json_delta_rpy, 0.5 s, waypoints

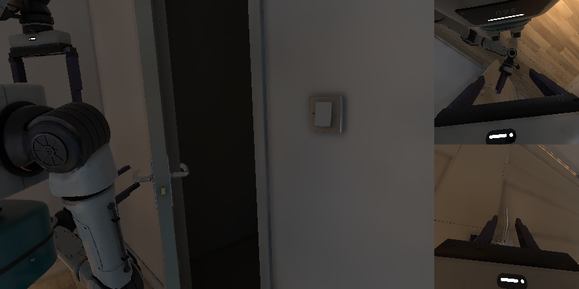R 485 -106 1012, 82 -49 28, -13 32 94, 51. L 304 -20 1255, 0 0 -100, 0 100 0, 128. Camera -357 -537 1280, 96 17 -20, 16 -98 -7

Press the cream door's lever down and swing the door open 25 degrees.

{"right": {"position": {"x": -43.6, "y": 16.7, "z": -31.3}, "rotation": {"roll": 0.0, "pitch": 0.1, "yaw": 0.2}}, "left": {"position": {"x": 0.1, "y": -0.2, "z": -0.1}}}
